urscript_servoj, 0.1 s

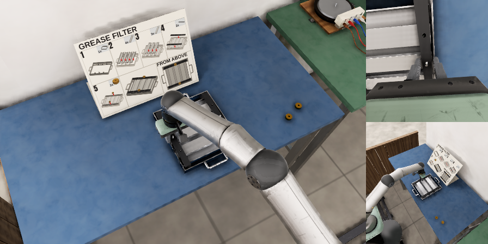R joints -14 57 1 56 0 67 14, 704 172 37, 0 0 -100, -2 100 0, 29. Torso joints 504. Base. Camera 194 423 1113, 44 -25 -86, -44 -90 3
servoj([-0.2482, 0.9995, 0.0094, 0.9775, -0.0060, 1.1652, 0.2362])
rq_move(189)
set_torso([0.504])
set_base([0.000, 0.000, 0.0000])

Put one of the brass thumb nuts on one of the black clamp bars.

servoj([-0.2465, 0.9832, 0.0096, 0.9713, -0.0058, 1.1876, 0.2345])
rq_move(190)
